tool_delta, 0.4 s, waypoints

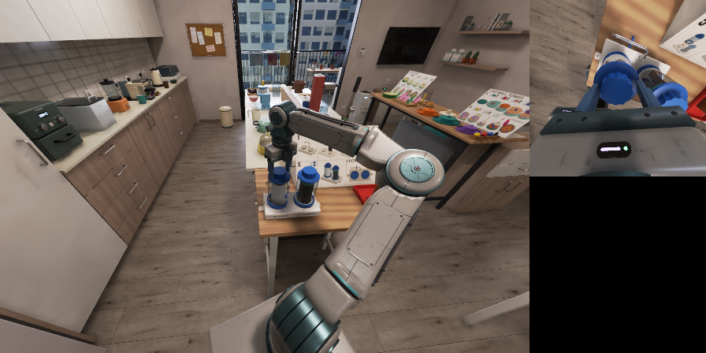R 58 416 542, 0 100 2, 85 -1 52, 68. Base. Camera 622, 0 63 78, 100 0 0

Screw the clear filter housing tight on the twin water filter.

R500499500500500500448 B500500500
